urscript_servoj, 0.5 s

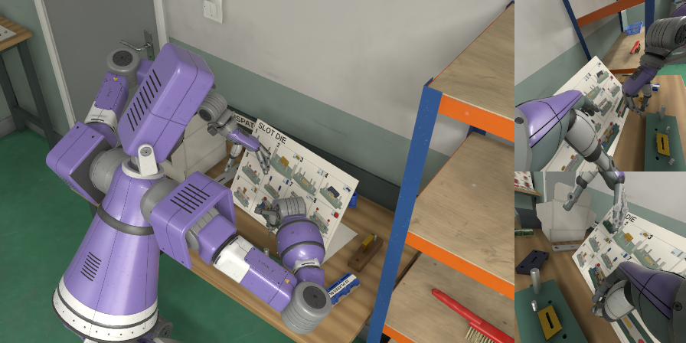R joints 31 70 -18 136 68 -57 22, 367 -176 128, -13 21 -97, 85 53 0, 0, tips 15 39 124, 24 54 125, 6 54 125, -10 41 61. L joints 136 34 -109 117 -88 42 -139, 420 -38 241, -21 -11 -97, -66 75 6, 96, tips 15 12 123, 21 -106 124, 4 -106 125, -13 -107 122. Torso joints 441. Base. Camera -557 -883 1398, 57 47 -67, 63 -78 -1
servoj([0.5345, 1.2174, -0.3148, 2.3699, 1.1892, -0.9974, 0.3776]) # right
rq_move(254) # right
set_thumb([0.015, 0.039, 0.124]) # right
set_index([0.024, 0.054, 0.125]) # right
set_middle([0.006, 0.054, 0.125]) # right
set_ring([-0.010, 0.041, 0.061]) # right
servoj([2.3724, 0.5871, -1.9011, 2.0483, -1.5403, 0.7246, -2.4243]) # left
rq_move(0) # left
set_thumb([0.015, 0.012, 0.123]) # left
set_index([0.021, -0.106, 0.124]) # left
set_middle([0.004, -0.106, 0.125]) # left
set_ring([-0.013, -0.107, 0.122]) # left
set_torso([0.441])
set_base([0.000, 0.000, 0.0000])

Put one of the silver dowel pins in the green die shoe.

servoj([0.6991, 1.0499, -0.5035, 2.3153, 1.3099, -1.1232, 0.0243]) # right
rq_move(255) # right
set_thumb([0.016, 0.041, 0.123]) # right
set_index([0.024, 0.053, 0.124]) # right
set_middle([0.006, 0.053, 0.124]) # right
set_base([0.000, 0.000, 0.0001])
